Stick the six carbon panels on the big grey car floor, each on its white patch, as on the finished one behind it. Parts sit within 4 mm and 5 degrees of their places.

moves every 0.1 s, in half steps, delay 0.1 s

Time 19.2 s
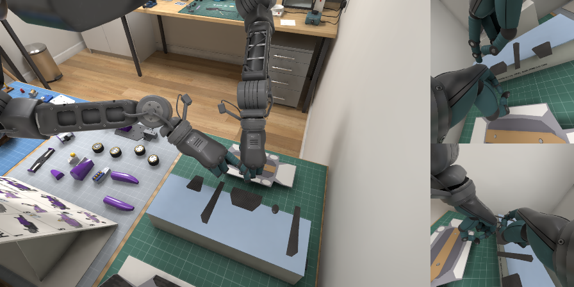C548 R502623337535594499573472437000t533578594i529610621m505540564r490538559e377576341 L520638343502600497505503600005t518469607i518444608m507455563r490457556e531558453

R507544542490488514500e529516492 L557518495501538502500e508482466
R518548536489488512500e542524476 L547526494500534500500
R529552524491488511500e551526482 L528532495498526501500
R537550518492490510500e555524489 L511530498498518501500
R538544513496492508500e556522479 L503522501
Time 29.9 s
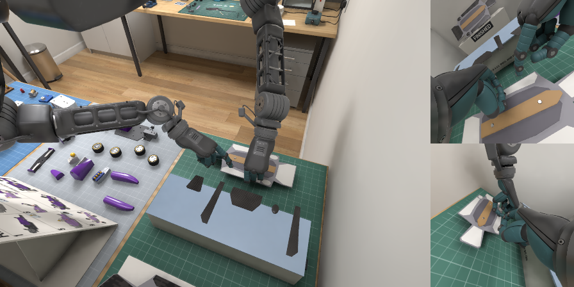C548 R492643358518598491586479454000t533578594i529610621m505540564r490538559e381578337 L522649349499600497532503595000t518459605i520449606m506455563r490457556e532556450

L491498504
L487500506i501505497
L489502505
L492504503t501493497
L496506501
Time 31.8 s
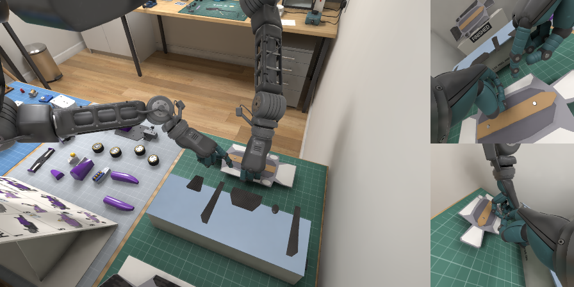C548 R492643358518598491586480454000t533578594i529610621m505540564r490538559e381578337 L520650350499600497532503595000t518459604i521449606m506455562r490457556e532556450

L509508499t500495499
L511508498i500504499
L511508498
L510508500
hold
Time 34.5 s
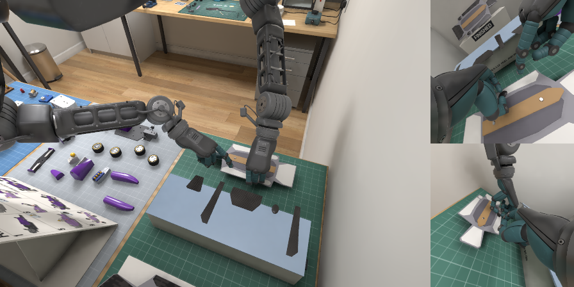C548 R492643358518598491586479454000t533578594i529610621m505540564r490538559e381578337 L524649349499600497532503595004t517467606i518440607m507456574r490459566e532556450

Lt500496501i500504501
hold
hold
Lt500502500i500505500
hold
hold
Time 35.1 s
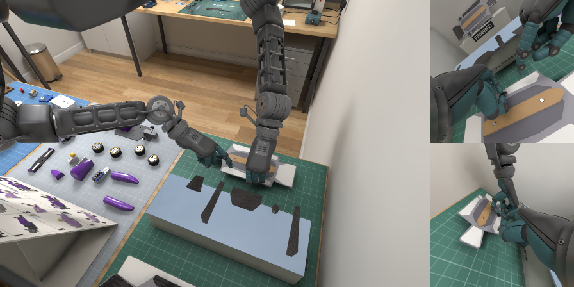C548 R492643358518598491586479454000t533578594i529610621m505540564r490538559e381578337 L523649348499600497532503595001t517466607i518442608m507456574r490459566e532556450

Li500505500
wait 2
Lt500498499i500502499
Lt501496498i501504498m500500498r500500499
Lt501495498m500500497r500500497
Lm500500497
Lt500497499i500503500m500500497r500500497
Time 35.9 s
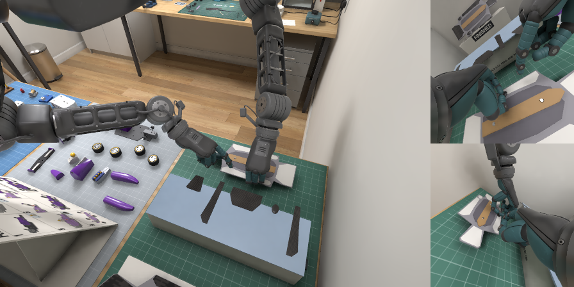C548 R492643358518598491586479454000t533578594i529610621m505540564r490538559e381578337 L523649349499600497532503595000t518463605i520447605m507456572r490459564e532557450

Lt500497499i500503500m500500497r500500497
Lt500496499i500503500m500500497
Lt500496499i500504500m500500497r500499498
L500500500500500500500t501495498i501504499r500499498
Lt501495498i501505499
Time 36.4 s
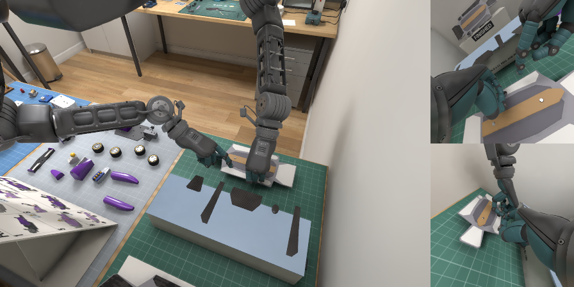C548 R492643358518598491586479454000t533578594i529610621m505540564r490538559e381578337 L523649349499600497532503595000t518461604i520450605m507456568r490459560e532557450

Lt501493497i501506497m500499499
Lt501492497i501507497m500499498r500499499
Lt501492496i501507496r500499499
Lt501493496i501506496
L501498502t500499499i500499499m500500502r500501502
L501496502t500507500i499488501m500501505r500501505
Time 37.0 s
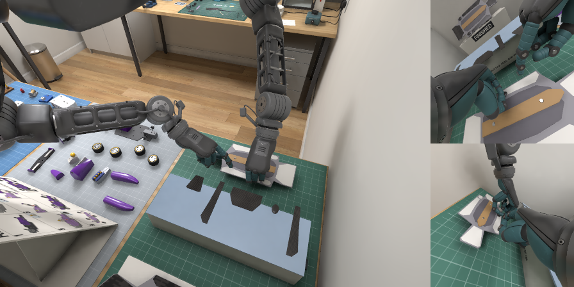C548 R492643358518598491586479454000t533578594i529610621m505540564r490538559e381578337 L523649349499600497532503595000t518461605i520450606m507455565r490457558e532556450

L499496498502502499500t499513502i498484502m499501507r500501506
L498496497503502498500i498484502r500501505
L498496497504502499500t500508501i499491501m500500504r500501503
L496498498504502499500i499497500r500501502
L498500497503502498500t500501500m500500502
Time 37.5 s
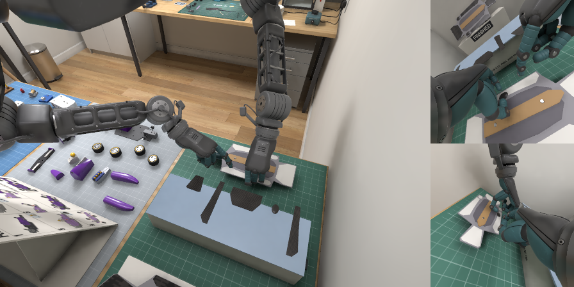C548 R492643358518598491586479454000t533578594i529610621m505540564r490538559e381578337 L523648349500600499533501594013t517473607i518433608m506456573r490459565e532556449

L499500498503502498500
L500500500t500499500i500501500
hold
L500506500
L500510500i500501500
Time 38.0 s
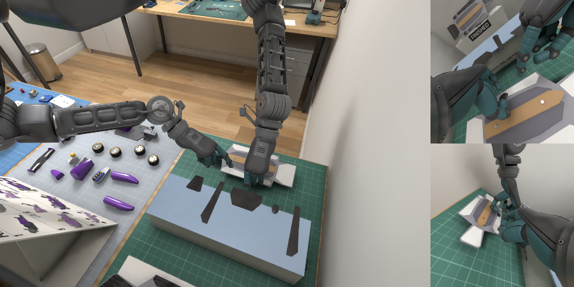C548 R492643358518598491586479454000t533578594i529610621m505540564r490538559e381578337 L523648348501600501535499594014t517473606i517433608m506457574r490460566e533555448

L499514498
L499514498
L498512501
hold
Lt499500502
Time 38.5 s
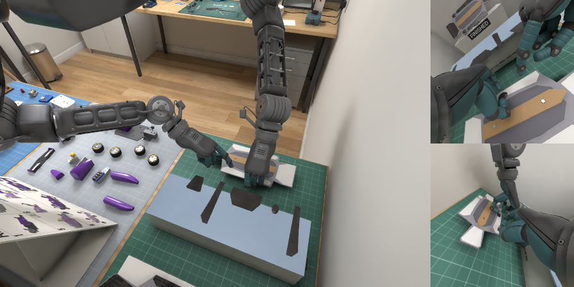C548 R492643358518598491586479454000t533578594i529610621m505540564r490538559e381578337 L523650348501600501534498594013t518472605i517433608m506457574r490460566e532556447

hold
Lt500497502i501505500
Lt500496502
Li501505500
Li500501500
hold
Lt500501501i500503499
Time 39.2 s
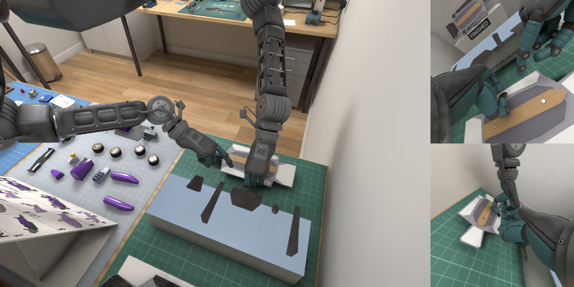C548 R492643358518598491586479454000t533578594i529610621m505540564r490538559e381578337 L523650348501600501535498594008t518470605i518436608m506457574r490460566e532556447

Lt500499500i501506497m500500498r500500499
Lm500500497r500500498
Lr500500497
Lm500500498
Lr500499498
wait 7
L496510501
L494510499
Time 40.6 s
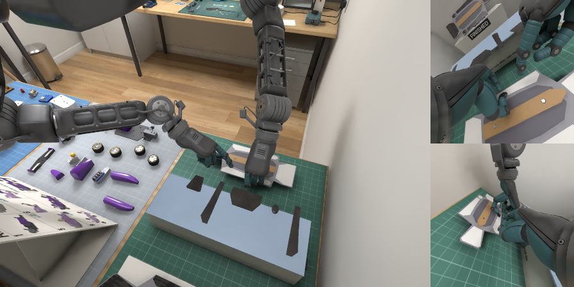C548 R492643358518598491586479454000t533578594i529610621m505540564r490538559e381578337 L523650348501600501535499594008t518469605i518436608m506457571r490459562e532556447

L494512499
L493512497
hold
hold
L493510497
L493508497
L493506497
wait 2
L492504496
L494502495
L494500495
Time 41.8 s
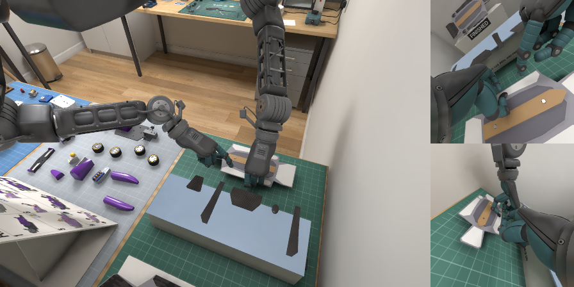C548 R492643358518598491586479454000t533578594i529610621m505540564r490538559e381578337 L523650348501600501535498594008t518470605i518437608m506457571r490459562e532556446

L494500495
Lt500498499i500503499
hold
Lt500498499
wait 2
L499500498500500500500
hold
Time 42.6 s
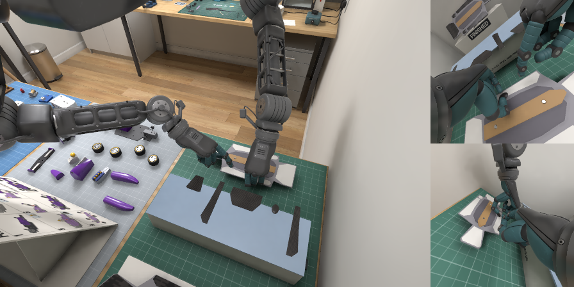C548 R492643358518598491586479454000t533578594i529610621m505540564r490538559e381578337 L523649348501600501535498594006t518470606i519441606m506457571r490459562e532556447

Lt500497499i500502500
Lt500497500i500503500m500500499
Lt500496499i500504499r500500499
Lt501496499i501505499m500500499
Lt501495499i501505499m500500499
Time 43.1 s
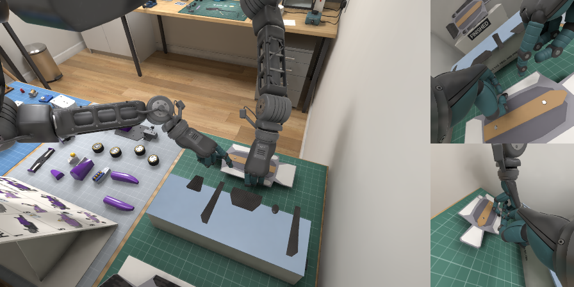C548 R492643358518598491586479454000t533578594i529610621m505540564r490538559e381578337 L523649347501600501535498594000t518466605i519444606m506457570r490459562e532556446

Lt500497502i500502502m500500505r500501504
Lt499498502i500502502
R500498500 L500498500t499501502i499496502m500500502
R501494502502498503500 L504494499499500503500i499495501m500499501
R501490502503498505500 L512490497500500507500r500500501
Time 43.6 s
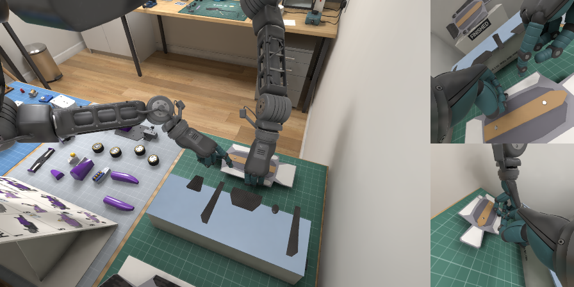C548 R492643358518598491586479454000t533578594i529610621m505540564r490538559e381578337 L523649347501600501535498594000t518462606i519447608m506457574r490460565e532556447

R503488501502498506500 L528490491502502513500i500498500
R501490502502498506500 L539492486504502519500
R502488503502496506500 L546496483504502524500
R502488503503496508500 L545498481503502525500
R501488502503498508500 L539502483500502522500
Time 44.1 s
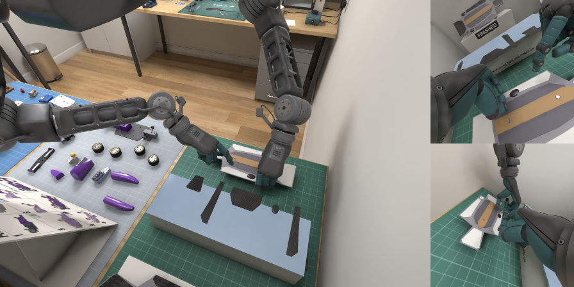C548 R492640358513599493588485456000t533578594i529610621m505540564r490538559e381578336 L530647345487599504536501593000t518463606i519443608m506456574r490460566e530557441

R501490502503498505500 L529508490500502517500
R501494502 L517510496501502509500
L508510497
L504508499500500500500
L500504500
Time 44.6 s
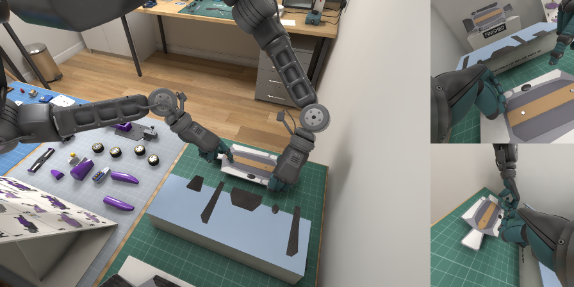C548 R492638359509599495590489457000t533578594i529610621m505540564r490538559e382579336 L536649343475597504537505593000t518463606i519443608m506456574r490460566e525559430

hold
L500500500
hold
Rt506503500i500507497m500498508r500499501
Rt515510497i499516491m500507538r500497518
Rt520517490i498527481m499551561r498522554
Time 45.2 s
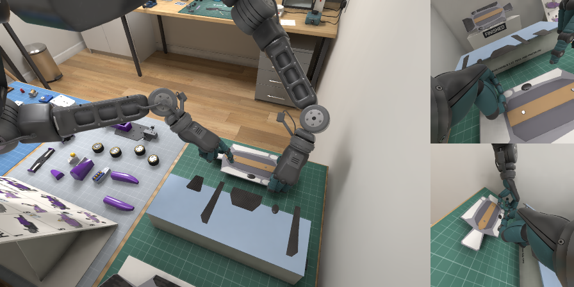C548 R492638359510599495590489457000t534578594i529611621m505540566r490538559e382579336 L536649342474597504537506593000t518463606i519443608m506456574r490460566e525559429

Rt517521483i498522483m497602539r494577555
Rt509518481i498513489m495601505r493608519
Rt500511488i499508492m503563481r494587487
Rt499504495i500504496r498540478
Rt502497501i496490510m502494504r500507494
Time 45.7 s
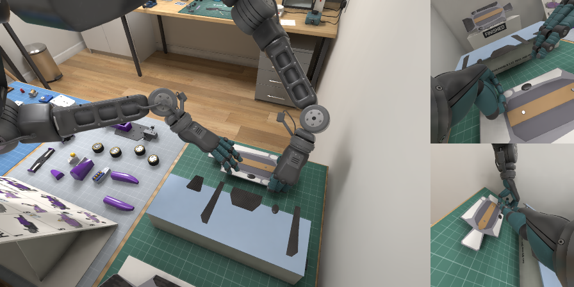C548 R492638359510599495590489457023t557603575i526639601m502643612r483634608e382579336 L536649342474597504537506593000t518463606i519443608m506456574r490460566e525559429

Rt501484509i491459527m500453517r501473516
Rt492470513i490425528m501410497r504422513
Rt478458509i495421514m502413465r507403476
Rt469456497i499448501m503446450r506429449
Ri501480497r504472457
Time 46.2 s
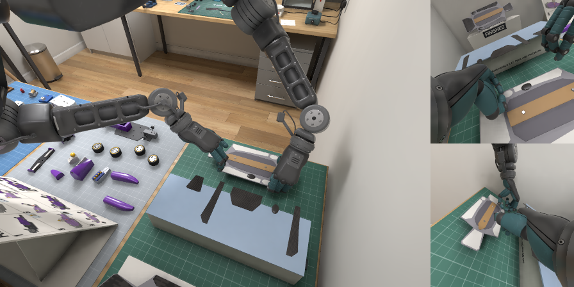C548 R492638359509599495590489457000t547577587i516573629m504561610r486567613e382579336 L536649342474597504537506593000t518463606i519443608m506456574r490460566e525559429

Rt485482494i500496499
Rt492493499i500498499m500499496r500500494
R506500498501500502500t497499499i500496499
R528504491505498504500t498499499
R551506482508498509500i500499500
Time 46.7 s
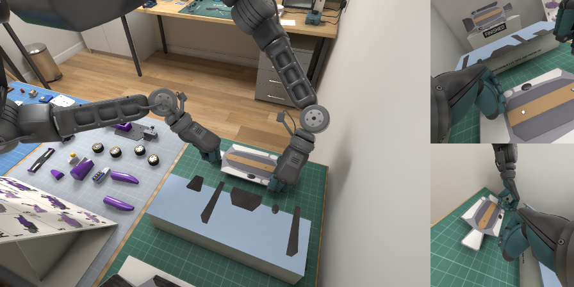C548 R493638359509599496590490457000t522545582i517549625m506544575r490540567e383579336 L536649342474597504537506593000t518463606i519443608m506456574r490460566e525559429

R569510477512496511500
R578510476513496513500
R574512474513496513500
R565512478511496509500e571516480
R546514483506498505500
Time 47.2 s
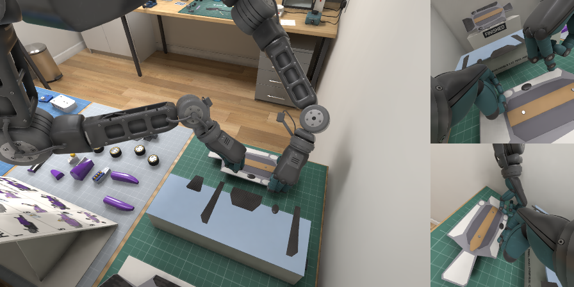C548 R510641354499600506591503459000t521545580i517548625m506544575r490540566e400585333 L537649342475597504537506593000t518463606i519443608m506456574r490460566e525559429

R529514490
hold
R503502498
hold
hold
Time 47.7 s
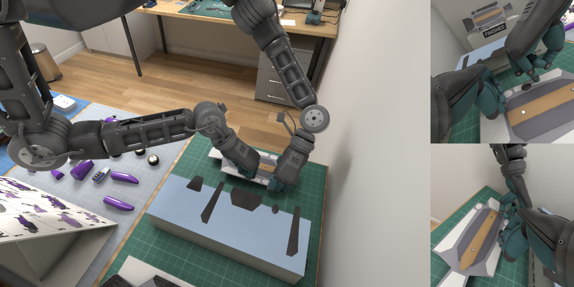C548 R517643351497600509592507460000t521545580i517548625m506544575r490540566e408587332 L536649342474597504537506593000t518463606i519443608m506456574r490460566e525559429

R502504499e503500491
R503506498e508500483
R504506495
R503506498
R502506499
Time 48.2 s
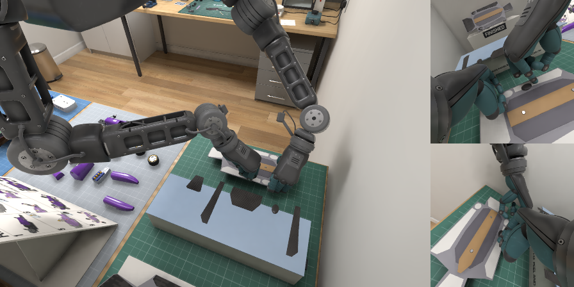C548 R517644351497600509592507460000t521545580i517548625m506544575r490540566e409587329 L536649342474597504537506593000t518463606i519443608m506456574r490460566e525559429

R500504500
hold
hold
R502504499503500501500
R504504499504500499500
R504504499
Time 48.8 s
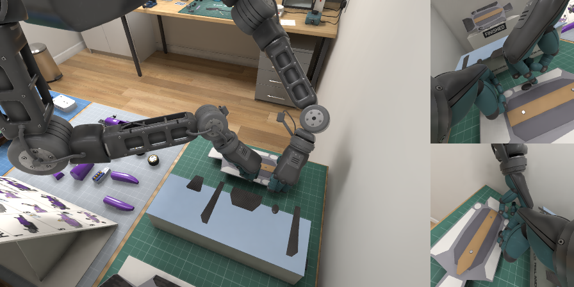C548 R518645351497599510592507460000t521544580i517546624m506544575r490540566e409587329 L536649342474597504537506593000t518463606i519443608m506456574r490460566e525559429

R504502499i500503501
R506502498i499504501
R506504498
R505504497
R505502497
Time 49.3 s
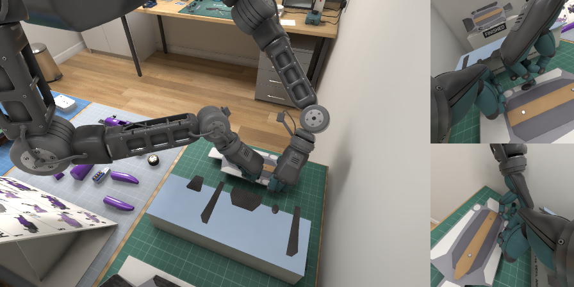C548 R519645350497599511592507460000t521544580i518545623m506544575r490540566e411587329 L536649342474597504537506593000t518463606i519443608m506456574r490460566e525559429

R505502497
R505502497
hold
Ri499506502
hold
Ri499507502
Ri499508503
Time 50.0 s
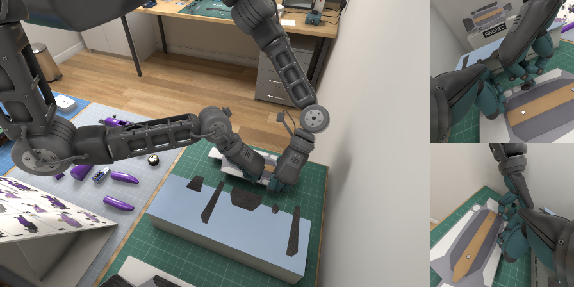C548 R520645350497599511592507461000t521544580i518543623m506544575r490540566e411587329 L536649342474597504537506593000t518463606i519443608m506456574r490460566e525559429

R497500499
R491496501i498509503
R488492496i498510503
R490490490i498510502
R500492483
R505498479i500499500
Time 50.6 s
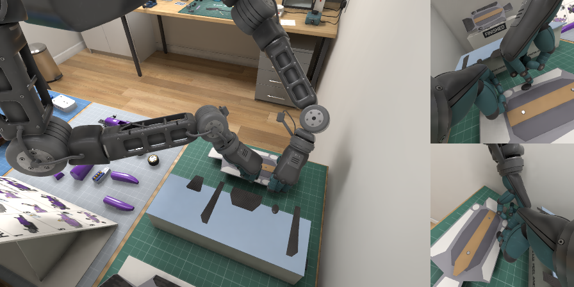C548 R518644349497599511592507460000t521544580i516553626m506544575r490540566e409587328 L536649342474597504537506593000t518463606i519443608m506456574r490460566e525559429

R512502482i501496499
R512506489i501496499
R509508496
R504510499
R502508503
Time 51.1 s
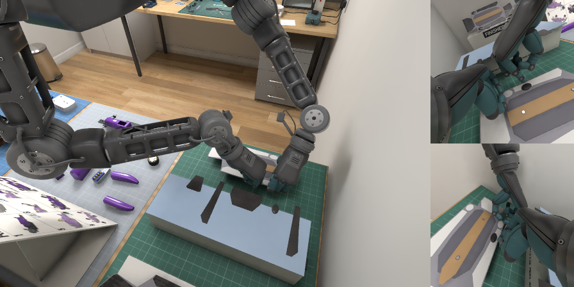C548 R520645345497599511592507460000t521544580i517548625m506544575r490540566e411587327 L536649342475597504537506593000t518463606i519443608m506456574r490460566e525559429

R500504507
R500504510
R501504509
R502504511i499501500
R502504513i499502501
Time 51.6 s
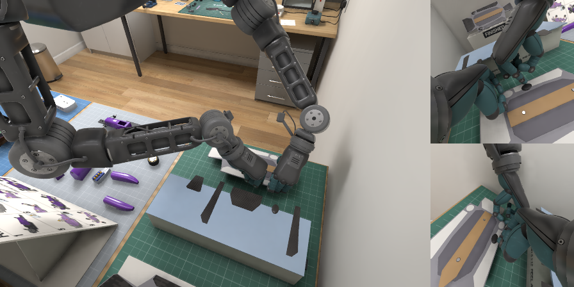C548 R521645346497599511592507460000t521544580i518547624m506544575r490540566e412587327 L536649342474597504537506593000t518463606i519443608m506456574r490460566e525559429

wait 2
Ri499503501
hold
R502504513
R503504515i499504501
R502506518
R504506519504500499500
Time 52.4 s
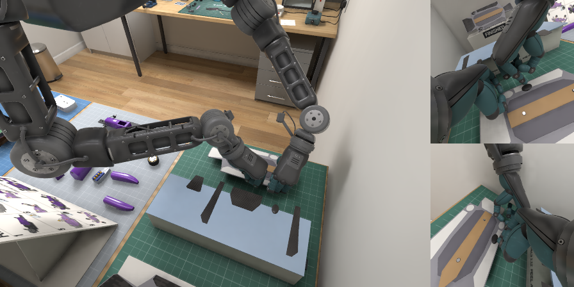C548 R521645346497599510591507460000t521544580i517546624m506544575r490540566e412587328 L536649342474597504537506593000t518463606i519443608m506456574r490460566e525559429

R505506521506500498500
R506506523
R506506523i499505502
Ri499506502
hold
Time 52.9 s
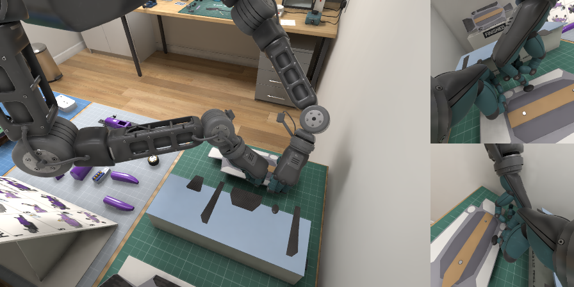C548 R522645347498599511591507460000t521544580i517546624m506544575r490540566e413587329 L536649342474597504537506593000t518463606i519443608m506456574r490460566e525559429

R501506519i499506502
Ri499506502
Ri499506502
hold
hold
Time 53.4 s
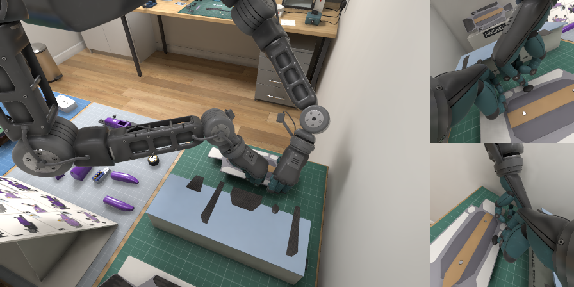C548 R522645347498599511591507460000t521544580i517548625m506544575r490540566e413587329 L536649342474597504537506593000t518463606i519443608m506456574r490460566e525559429

hold
hold
hold
Ri499503501
hold
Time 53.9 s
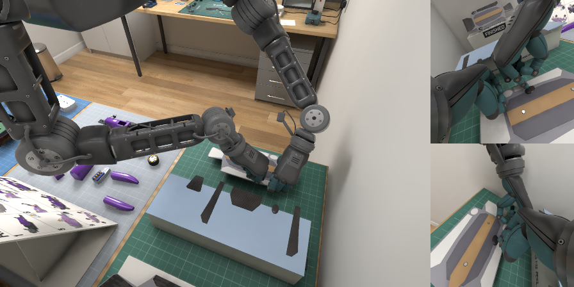C548 R523645349498599512592506460000t521544580i517550625m506544575r490540566e413587329 L537649342475597504537506593000t518463606i519443608m506456574r490460566e525559429

Ri499502501
hold
Ri500501500
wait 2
Ri499504501
Ri499503501
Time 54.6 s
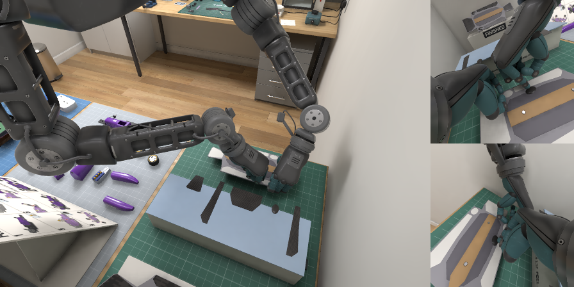C548 R523645349498599512592506460000t521544580i517548624m506544575r490540566e413587329 L537649342475597504537506593000t518463606i519443608m506456574r490460566e525559429

R496506501i499505501 Lt500506501i499494500
R493504497i499504501
R490500492498500501500i499503501 Lt500505500
R487494492i499504501
R476488500497500499500i499503501 L498498501
R455484516495500496500i500499500 L493490507498500494500
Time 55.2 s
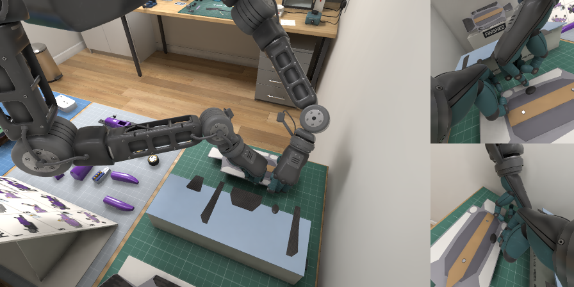C548 R521644348498599512592507460000t521544580i517550625m506544575r490540566e411587328 L536649342474597504537506593007t517468607i518437608m506456574r490460566e525559429

R439484527493500493500e439490503 L481486515498500489500
R433484534493500493500i500498499 L470486523495500486500e529490567
R437484531493500493500 L464488522493500483500
R446486527494500495500 L460494527492500481500
R459490521497500495500i500499500 L457500529492500481500
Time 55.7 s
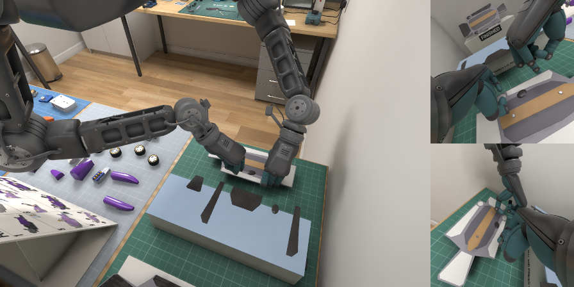C548 R506640354503600506592499460000t521544580i517548624m506544575r490540566e396584330 L532646346485599501537505593007t517468607i518437608m506456574r490460566e530557443

R480494509i500498500 L462502526492500481500
Ri500499500 L474500518495500486500
Ri500501500 L488500508498500494500
L497500502499500498500
hold
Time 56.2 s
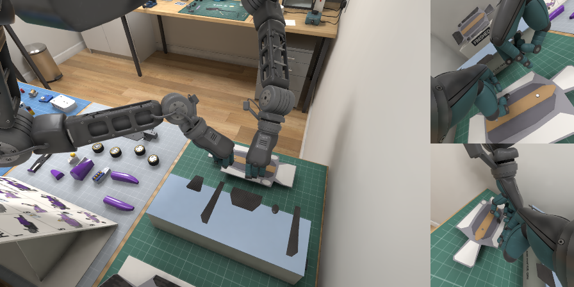C548 R501638356506600504592496460000t521544580i517547624m506544575r490540566e391582331 L524646351499600496538505593007t517468607i518437608m506456574r490460566e533555453

hold
Ri500502501 L503508501
L504516502
L502518503
L500512500
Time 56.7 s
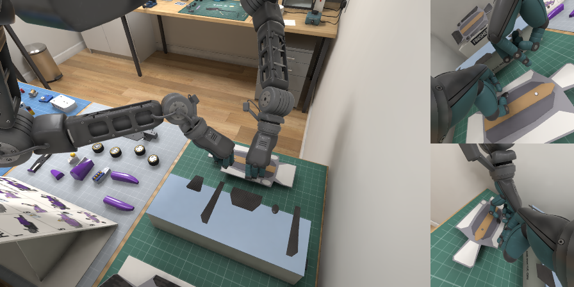C548 R501638356506600504592496460000t521544580i518547624m506544575r490540566e391582331 L524648352499600496538505593007t517468607i518437608m506456574r490460566e532556453

L499508496
L498506494e500498490
L494504492
L494504492t500501501
L494504492
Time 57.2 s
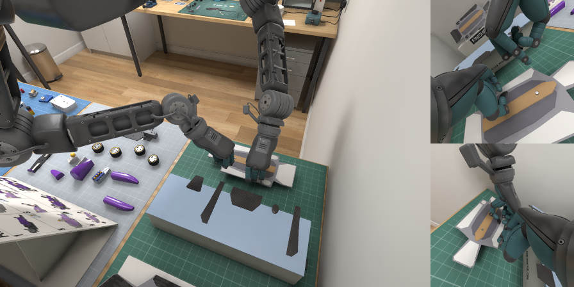C548 R501638356506600504592496460000t521544580i518548625m506544575r490540566e391582331 L524649351499600496538505593007t518468606i518437608m506456574r490460566e532556451

L494504492
L493504490t500501501
L494504492
hold
Lt500501501
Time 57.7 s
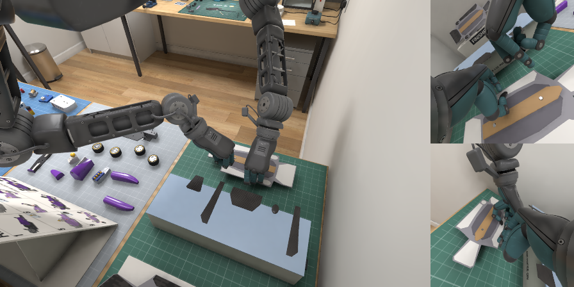C548 R501638356506600504592496460000t521544580i518548625m506544575r490540566e391582331 L523649348499600496538505593007t517469606i518437608m506456574r490460566e531557449

hold
hold
L496502501495500503500
L494500502489500505500t500501502
hold
hold
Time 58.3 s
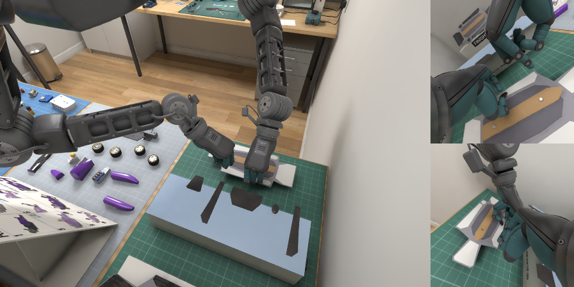C548 R501638356506600504592496460000t521544580i518548625m506544575r490540566e391582331 L522649348497600491537509592007t517469606i518437608m506456574r490460566e531558451

hold
L497504502
Lt501500500i500501500
Lt501497499i500503499m500500499r500500499
L498504504t501495498i501505498m500500497r500500497
Lt501493497i501506497
Lm500500497r500500497
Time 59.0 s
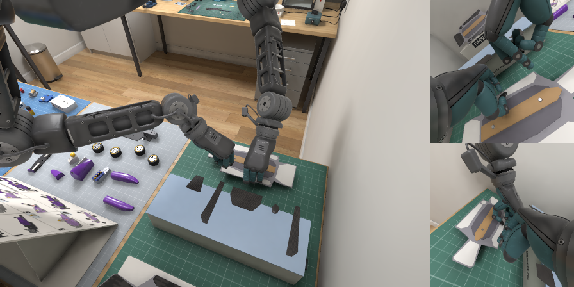C548 R501638356506600504592496460000t521544580i518548625m506544575r490540566e391582331 L522649348497600491537510592004t517467606i518440607m506456573r490460565e530558452

L498504501506500498500t500502501i499498502m500500502r500500502
L500502500513500494500t500504502i499496503
Lt500506503i499495504m500500502
Lt500502502i499494504m500500502
L499504503t500501500
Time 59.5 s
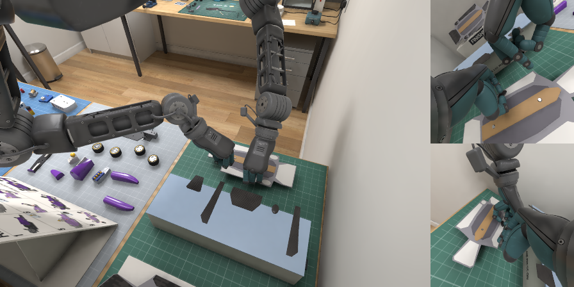C548 R501638356506600504592496460000t521544580i518548625m506544575r490540566e391582331 L522649349499600496538504593003t518467606i519442606m506456573r490460566e532557449

Lt500499500
Li499495503
L499504498503500501500i498495504
L498502497
L499502496503500498500
L501502494503500498500
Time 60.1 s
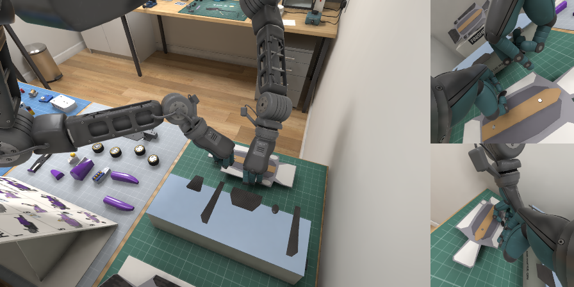C548 R501638356506600504592496460000t521544580i518548625m506544575r490540566e391582331 L522649348499600497538503593005t518467607i518437609m506456574r490460566e532556449

L500504493503500498500i500499501
L498502494503500498500i501502498
L499502496503500498500i501503498
L499504496504500499500i500503498
Li500502499
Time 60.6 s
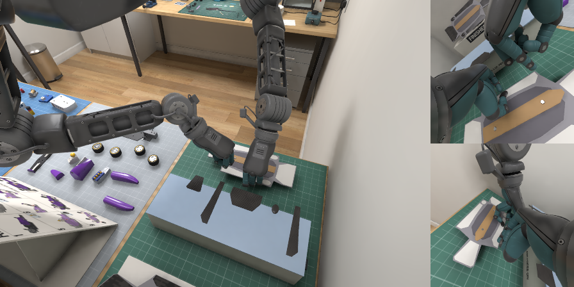C548 R501638356506600504592496460000t521544580i518548625m506544575r490540566e391582331 L522649347501600501538499593005t518467607i518437609m506456574r490460566e532556446

Lt499500499
hold
hold
hold
Lt500500501
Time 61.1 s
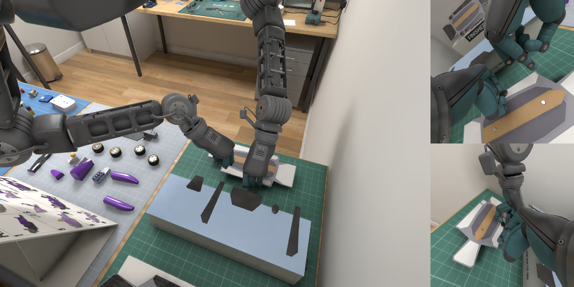C548 R501638356506600504592496460000t521544580i518548625m506544575r490540566e391582331 L522650347501600502538498593004t517467606i518439608m506456574r490460566e532556445

Lt501496501i501505500
L498500501498500501500
Lt501500500i500501499
L498502501498500501500t500499498i500501498m500500498r500500499
Lm500500497r500500497
